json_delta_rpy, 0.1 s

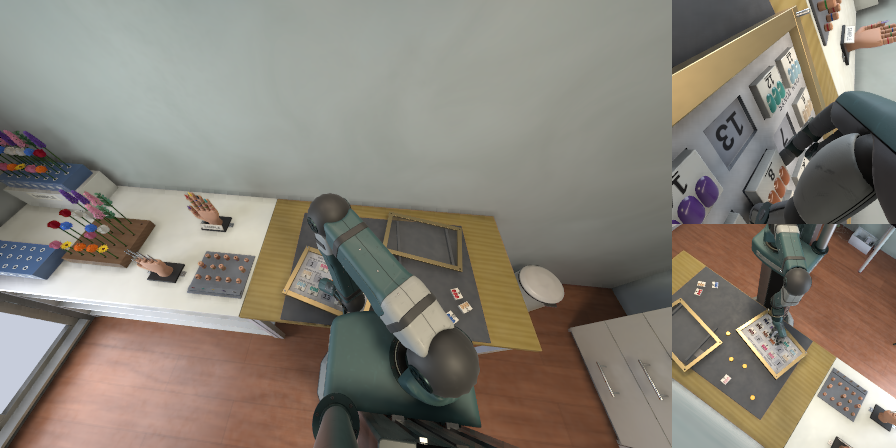R 333 235 36, 47 -12 -88, 26 97 0, 25, tips 14 20 124, 15 75 125, 7 45 63. Base. Camera 11 181 967, 56 6 -83, 11 -99 0

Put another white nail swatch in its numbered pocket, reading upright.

{"arm": {"grip": 0.10, "thumb": {"thumb_x": 0.1, "thumb_y": -3.8, "thumb_z": 0.1}, "index": {"index_x": 0.5, "index_y": 4.1, "index_z": 0.1}}}
